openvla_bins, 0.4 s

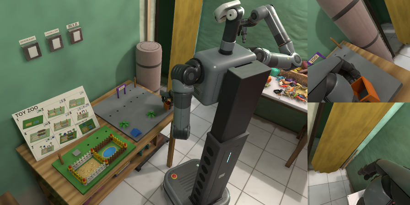R 598 -447 1545, -2 77 64, -9 -64 77, 96, tips 17 -13 122, 29 106 123, 6 107 125, -18 107 121. L 104 8 1618, -3 77 64, 58 54 -62, 41, tips 17 -18 123, 26 -75 124, 6 -75 124, -13 -41 58. Base. Camera 1107, 3 -77 -64

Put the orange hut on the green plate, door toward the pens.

128 128 128 128 128 128 255 128 128 128 128 128 128 128 128 128 128 128 128 100 109 83 127 125 126 71 128 128 128 128 128 128 128 128 128 128 127 127 128 128 128
